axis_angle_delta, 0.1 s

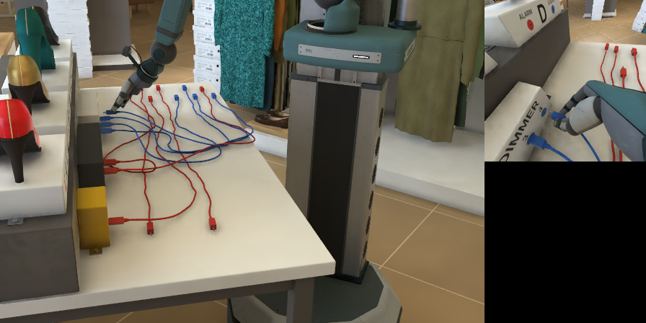R 170 -608 40, 63 -32 -70, -72 -58 -38, 2, tips 16 35 124, 16 58 125, 7 45 63. Base. Camera 1583 372 628, -85 -34 -41, -38 93 2

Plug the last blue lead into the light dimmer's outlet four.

position: 0.3 -0.5 0.0; rotation: -0.15 0.60 0.78 1.0; gripper: 0.0; thumb: 0.1 0.9 -0.2; index: 0.1 -0.8 -0.2; middle: 0.0 0.0 0.0
base: 0.0 0.0 0.0
